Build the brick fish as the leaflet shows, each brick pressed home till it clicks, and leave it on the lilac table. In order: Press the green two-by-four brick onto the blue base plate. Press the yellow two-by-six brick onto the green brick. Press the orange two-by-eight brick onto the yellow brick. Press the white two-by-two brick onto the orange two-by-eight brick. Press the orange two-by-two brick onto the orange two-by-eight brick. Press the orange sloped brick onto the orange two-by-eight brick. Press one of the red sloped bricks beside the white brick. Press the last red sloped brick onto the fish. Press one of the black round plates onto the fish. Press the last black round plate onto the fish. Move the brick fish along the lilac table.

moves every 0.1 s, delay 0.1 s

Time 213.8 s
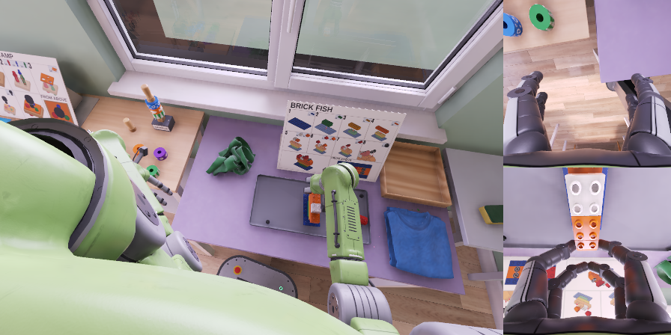C563 R562701332503595531400500509026t519479646i518521647m482507642r482495642e553633236 L415675318500600500594500465126t518574647i518426647m482426647r482574647e461621258

hold
R500500499
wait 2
R500499499t500509497i500486496m500495498r500505498
Rt499500500i500499500m500499500r500501500
Rt500499500i500501500m500501500r500499500
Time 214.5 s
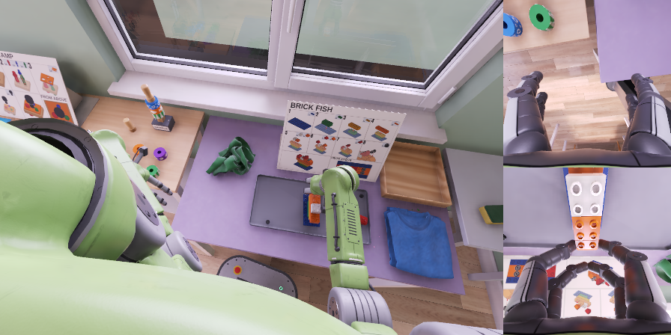C563 R562700332503595532400500509027t518479647i518522647m482507642r482495642e553633236 L415674319500600500594500465126t518574647i518426647m482426647r482574647e461621258

R501498499t500499500i500501500m500502500r500499500
R501497499t500498500i500502500m500502500r500498500
R500496499t500498500i500502500m500503500r500497500
R500492499500501500500t500494499i500506499m500512502r500486502
R501488499500503500500t500496500i500504499m500514503r500484503
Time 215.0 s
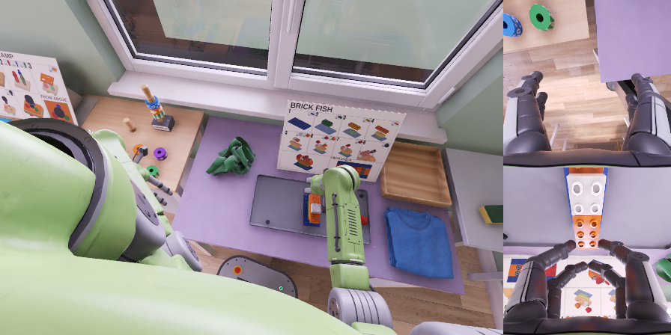C563 R562700332503595532400500509032t518476647i518524647m482510643r482493643e553633235 L415674319500600500594500465126t518574647i518426647m482426647r482574647e461621258

R505485496500511500500t500498500i500502499m500513503r500485503
R509486493499522500500m500509502r500491502
R513489490498533499500i500499500r500495501
R517492489497541499500r500497501
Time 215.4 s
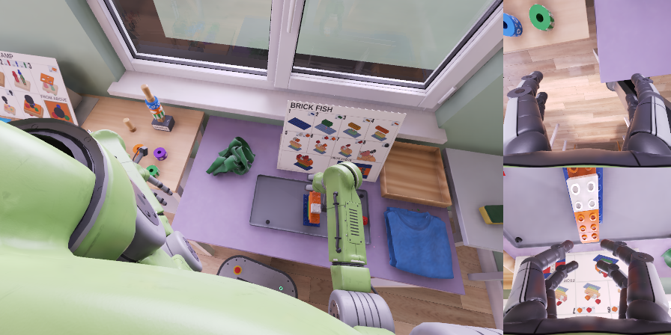C563 R564694331508595531404500526039t518473647i518528646m482524646r482476646e552631234 L415675319500600500594500465126t518574647i518426647m482426647r482574647e461621258

R518495488497544499500
R519497488497545499500
R519498488497545500500
R519499488498545501500
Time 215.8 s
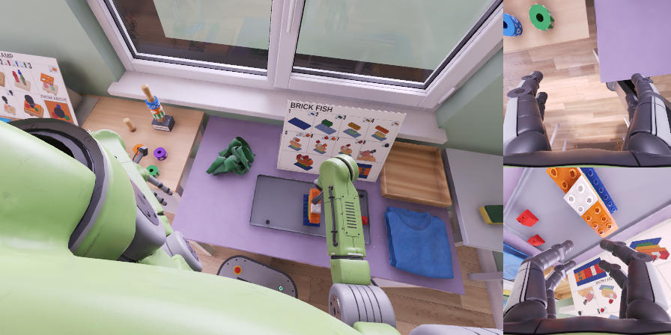C563 R572692325525596516438503578038t518473647i518527646m482526646r482474647e553629238 L415674319500600500594500465126t518574647i518426647m482426647r482574647e461621258

R520501488498545501500
R520502488497544501500
R520502488498544502500
R520503487498545502500
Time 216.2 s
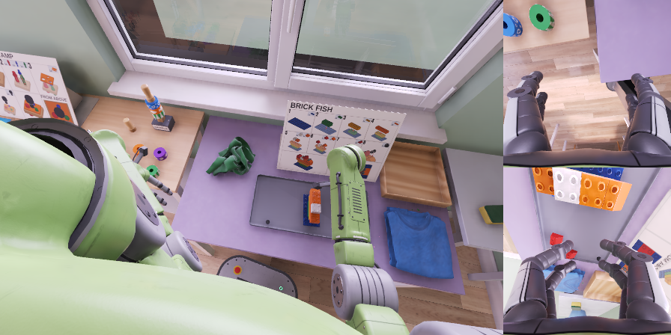C563 R582692319526596492508506600038t518473647i518527646m482526646r482474647e555624249 L415675319500600500594500465126t518574647i518426647m482426647r482574647e461621258

R520504487499545502500
R521505487499545503500
R521506487499545503500
R521506487500544502500
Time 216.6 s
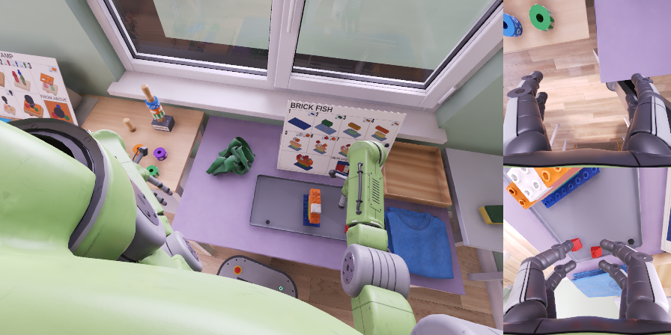C563 R590695314511597477568510573038t518473647i518527646m482526646r482474647e562620256 L415675318500600500594500465126t518574647i518426647m482426647r482574647e461621258

R521508486501544502500
R521509486501544502500
R521511486501544502500
R520513486502543502500
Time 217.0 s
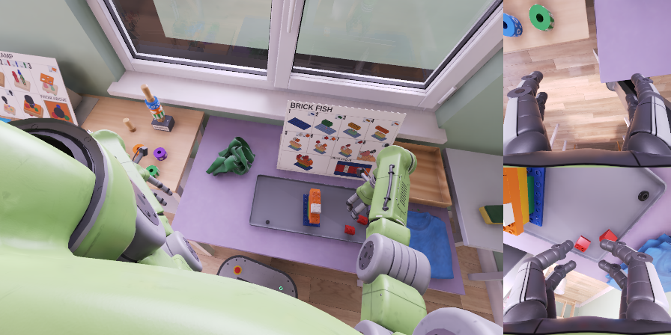C563 R599699308491597477598513515038t518473647i518527646m482526646r482474647e570617257 L415674318500600500594500465126t518574647i518426647m482426647r482574647e461621258

R517515487502538502500
R514516489502531501500
R509516492501521500500
R505515495501513499500
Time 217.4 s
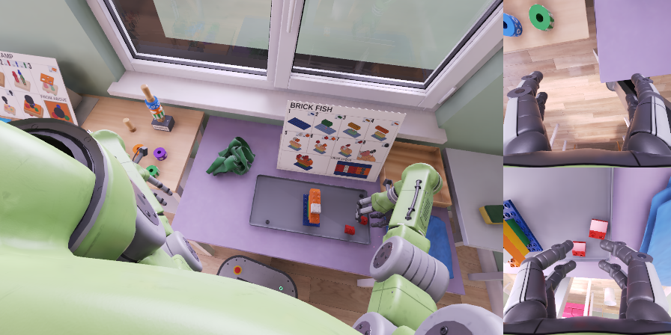C563 R605705304478597487592516464038t518473647i518527646m482526646r482474647e574618255 L415674318500600500594500465126t518574647i518426647m482426647r482574647e461621258

R503511498501506499500
R501507499
R500504499500500500500
R499502499
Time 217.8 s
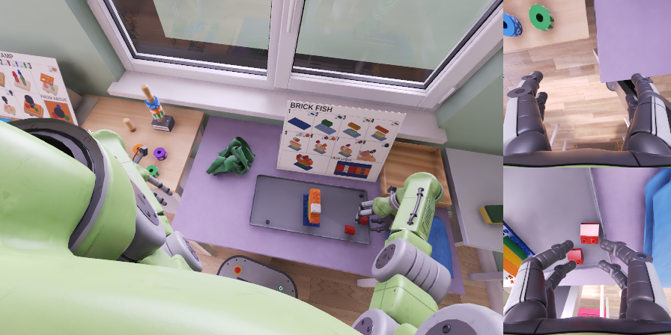C563 R606710303478597490589516456038t518473647i518527646m482526646r482474647e575619255 L415674318500600500594500465126t518574647i518426647m482426647r482574647e461621258

hold
hold
hold
R499502499
R499505499
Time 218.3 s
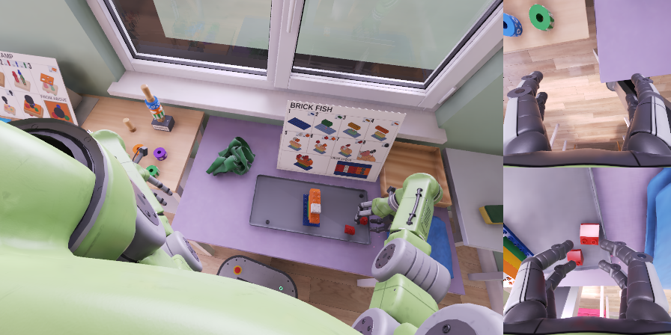C563 R606710303478597489589516456038t518473647i518527646m482526646r482474647e575620255 L415674318500600500594500465126t518574647i518426647m482426647r482574647e461621258

R499506500
R500505500501501499500
R500504499
R499503499500500500500
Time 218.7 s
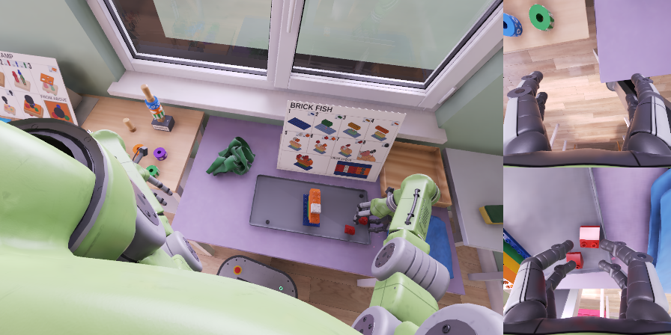C563 R606713303478597490588515456038t518473647i518527646m482526646r482474647e575620255 L415674318500600500594500465126t518574647i518426647m482426647r482574647e461621258

R496501501
R493500502
R492500503
R491499504
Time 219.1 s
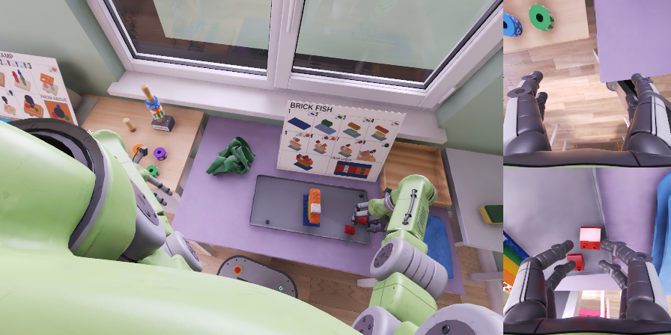C563 R604714304478597490588515456038t518473647i518527646m482526646r482474647e574621255 L415674318500600500594500465126t518574647i518426647m482426647r482574647e461621258

R491499503
R492499502
R495498501
R499496500
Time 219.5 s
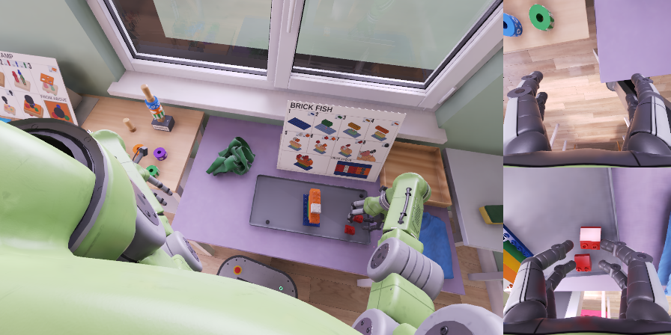C563 R601714305478597490589515456038t518473647i518527646m482526646r482474647e573621255 L415674318500600500594500465126t518574647i518426647m482426647r482574647e461621258

R501493499
R501490499500500499500
R500490499499499496500
R499491499497499493500
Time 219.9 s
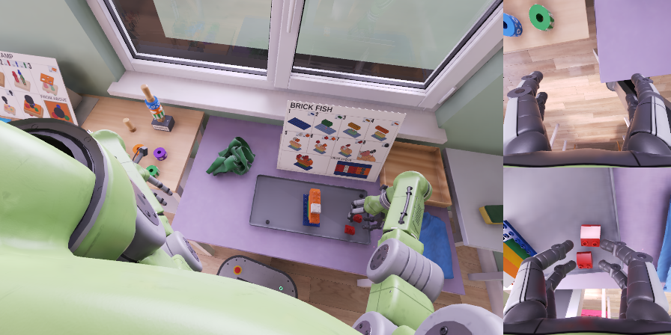C563 R601711305479597490589515456038t518473647i518527646m482526646r482474647e572620255 L415674318500600500594500465126t518574647i518426647m482426647r482574647e461621258

R499495499497499491500
R499498499497498491500
R500502499498498494500
R500505499
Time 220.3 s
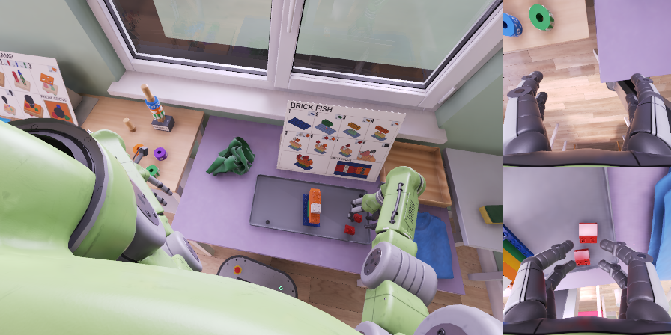C563 R601709305492599485591501458038t518473647i518527646m482526646r482474647e568620253 L415674318500600500594500465126t518574647i518426647m482426647r482574647e461621258

R500504499
hold
R499500499
hold
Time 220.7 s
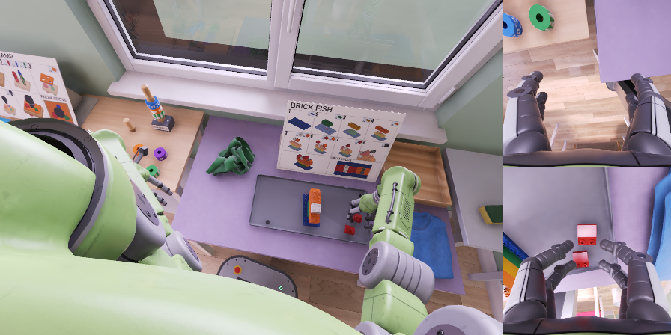C563 R601711305493599485591500458038t518473647i518527646m482526646r482474647e568620254 L415674318500600500594500465126t518574647i518426647m482426647r482574647e461621258

hold
R500500499
hold
R500504499500501500500
R500508499500502500500
R500511499
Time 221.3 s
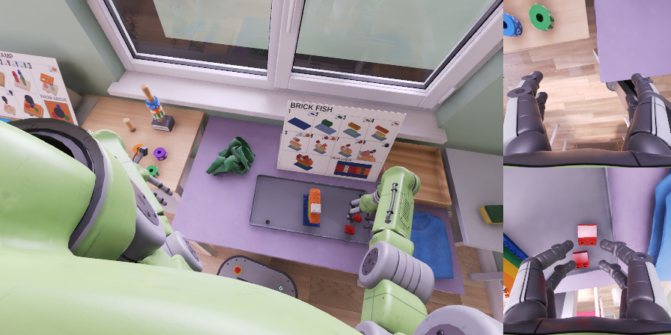C563 R601712305492599485591500457038t518473647i518527646m482526646r482474647e569621254 L415674318500600500594500465126t518574647i518426647m482426647r482574647e461621258

R500511500
R500509499
R500506500500500499500
R500503499
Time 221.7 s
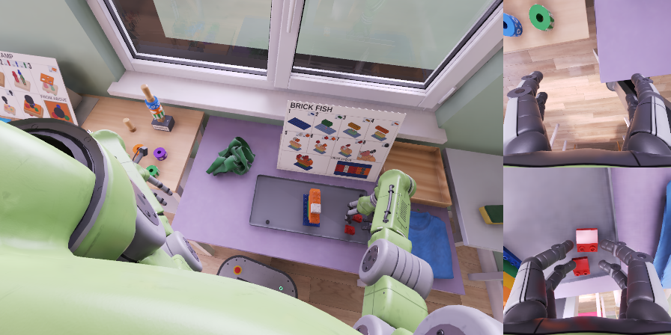C563 R601716305492598484590500457038t518473647i518527646m482526646r482474647e569622255 L415674318500600500594500465126t518574647i518426647m482426647r482574647e461621258

hold
hold
hold
Rt500506500i500495500m500495500r500505500
Rt500510500i500490500m500491500
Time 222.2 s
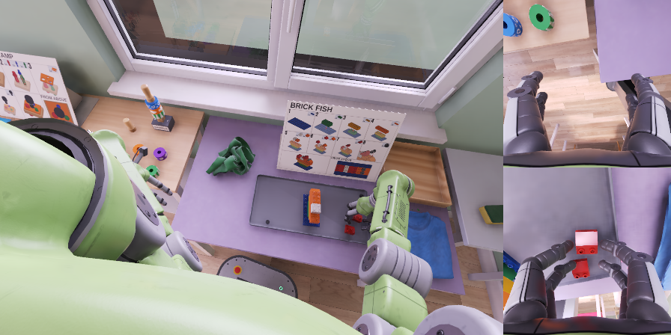C563 R601717305493599484590500457038t518473647i518527646m482526646r482474647e569622255 L415674318500600500594500465126t518574647i518426647m482426647r482574647e461621258

Rt500505500i500495500m500496500r500505500
Rt500501500i500501500m500496500r500505500
Ri500501499m500497500r500505500
Rt500515495i500480493m500482494r500518494
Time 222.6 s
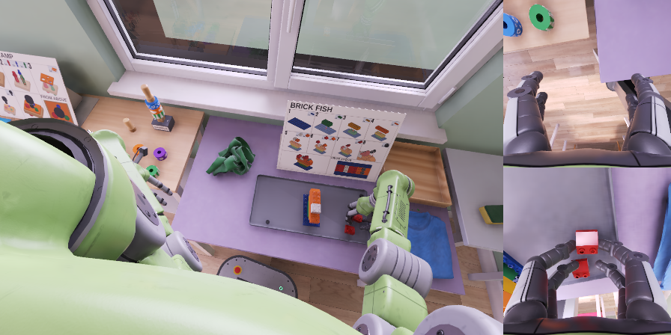C563 R601717305493599484590500457030t518478647i518524647m482520646r482480647e569622255 L415674318500600500594500465126t518574647i518426647m482426647r482574647e461621258

Rt500528487i500461481m500466482r500533482
Rt500535480i500451470m500459472r500541472
Rt500532483i500456475m500474483r500526483
R499498499t500528486i500460479m500479488r500521488
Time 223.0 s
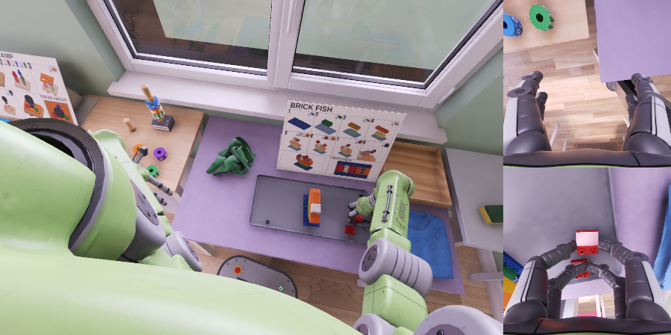C563 R601717305493599484590500457025t518481646i518521646m482505640r482495641e569622255 L415674318500600500594500465126t518574647i518426647m482426647r482574647e461621258

R499495499t500526488i500462481m500482490r500518489
R500492499t500525489i500464483m500483491r500517491
R498486499t500524489i500465483m500484491r500516491
R493478499500499500500t500523490i500466484m500485492r500515492
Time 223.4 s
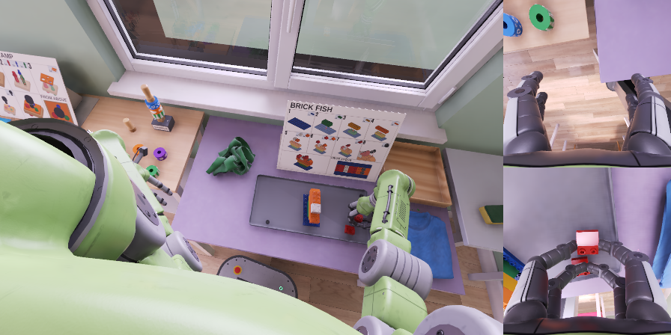C563 R601715305493599484590500457025t518481646i518522646m482505641r482494641e569621254 L415674318500600500594500465126t518574647i518426647m482426647r482574647e461621258

R483472497500496500500t500522490i500467485m500486492r500514492
R470469495500493501500
R459469494499490501500t500522491i500468486m500487493r500514493
R451472494499489500500
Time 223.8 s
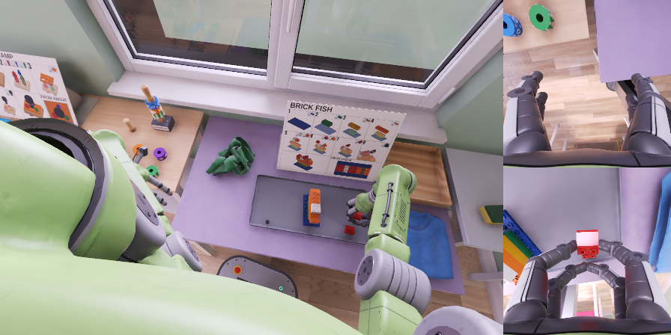C563 R592703304494599485593500464025t518481646i518522646m482505641r482494641e561617246 L415674318500600500594500465126t518574647i518426647m482426647r482574647e461621258

R447477493499488500500e480493478
R445481492499488501500t500521491r500513493e483499479
R448488492499488502500i500469487m500488494e488502482
R455497493499490502500i500470487r500512494
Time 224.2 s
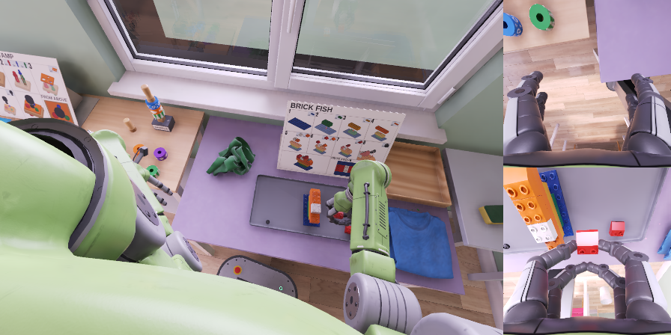C563 R573694302498599484598499478025t518480646i518522646m482505641r482494641e555616239 L415675319500600500594500465126t518574647i518426647m482426647r482574647e462621258

R468506495499493501500
R484513498
R495515499500499501500
R499512499
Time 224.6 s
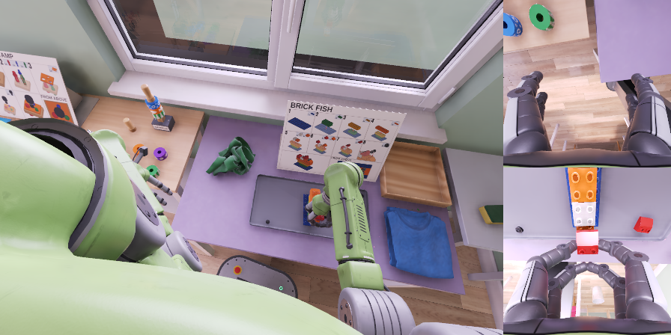C563 R559695300499598483599499489025t518480646i518522646m482505641r482494641e553617236 L415674319500600500594500465126t518574647i518426647m482426647r482574647e462621258

R500507499t500520491m500489494r500511494
R500503499
hold
hold
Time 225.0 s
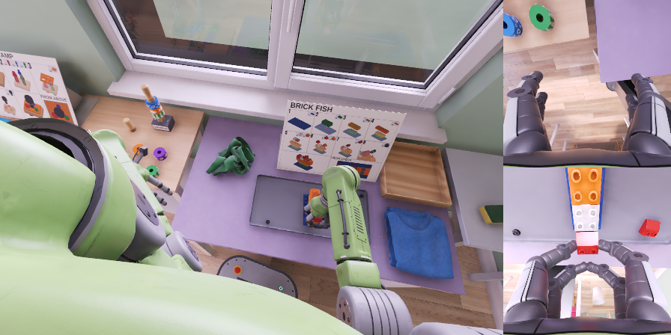C563 R558699300499598483599500489025t518480646i518522646m482505641r482494641e553618236 L415674319500600500594500465126t518574647i518426647m482426647r482574647e461621258

R500501501501500500500i500469487m500488494r500512494
R500501502502500499500
R500501501
R499501500
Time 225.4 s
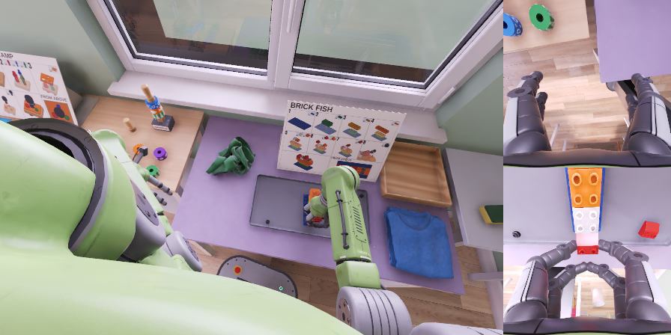C563 R558699300499599484599499489025t518480646i518522646m482505641r482494641e553618236 L415674319500600500594500465126t518574647i518426647m482426647r482574647e461621258

R499501500
R500502499
R500502499
R500502499
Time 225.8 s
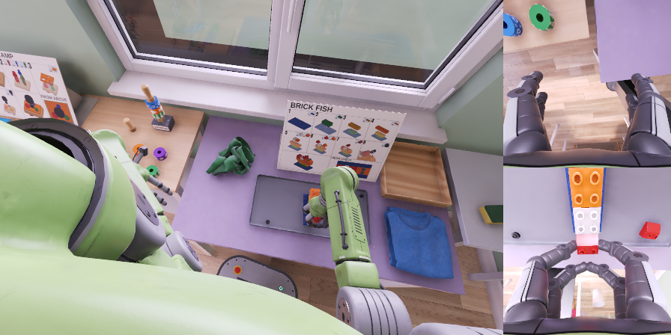C563 R558700300499599484599499489025t518480646i518522646m482505641r482494641e553619236 L415674319500600500594500465126t518574647i518426647m482426647r482574647e461621258

hold
hold
R500503499
R500506499501500500500
R500507499
